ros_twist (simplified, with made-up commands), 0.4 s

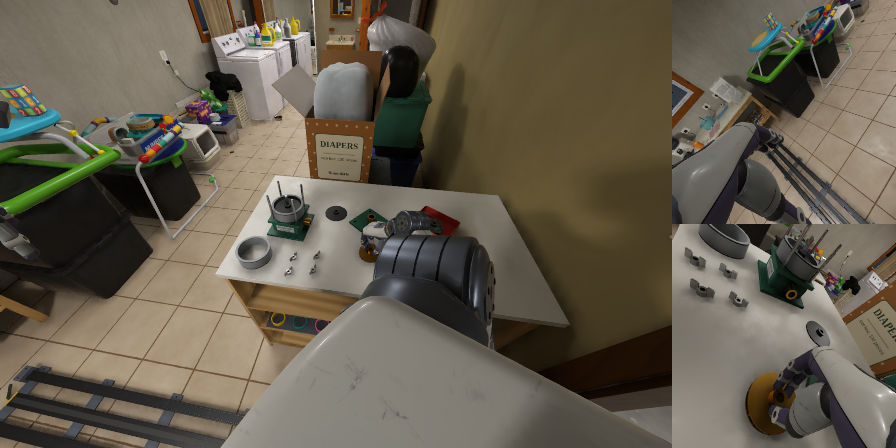R 246 -555 27, 0 0 -100, 97 -23 0, 15, tips 15 29 124, 23 60 125, 6 58 125, -10 40 60, -21 39 54. L 625 -5 405, 0 0 -100, -100 0 0, 96, tips 15 12 123, 21 -106 124, 4 -106 125, -13 -107 122, -28 -104 102. Base. Head -58 46. Camera 92 -69 660, 37 -60 -72, -85 -52 0

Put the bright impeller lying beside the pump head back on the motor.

right_twist: {linear: {x: 0.002, y: 0.001, z: 0.027}, angular: {x: 0.00, y: 0.00, z: 0.00}}
right_gripper: {position: 0.001}
right_thumb: {thumb_x: 0.000, thumb_y: 0.000, thumb_z: 0.000}
right_index: {index_x: 0.000, index_y: 0.000, index_z: 0.000}
right_middle: {middle_x: 0.000, middle_y: 0.000, middle_z: 0.000}
right_ring: {ring_x: 0.000, ring_y: 0.002, ring_z: -0.003}
right_little: {little_x: -0.003, little_y: 0.003, little_z: -0.006}
left_twist: {linear: {x: 0.000, y: 0.000, z: 0.000}, angular: {x: 0.00, y: 0.00, z: 0.00}}
left_gripper: {position: 0.096}
left_thumb: {thumb_x: 0.000, thumb_y: 0.000, thumb_z: 0.000}
left_index: {index_x: 0.000, index_y: 0.000, index_z: 0.000}
left_middle: {middle_x: 0.000, middle_y: 0.000, middle_z: 0.000}
left_ring: {ring_x: 0.000, ring_y: 0.000, ring_z: 0.000}
left_little: {little_x: 0.000, little_y: 0.000, little_z: 0.000}
cmd_vel: {linear: {x: 0.000, y: 0.000}, angular: {z: 0.000}}
head: {pan: 0.00, tilt: 0.00}
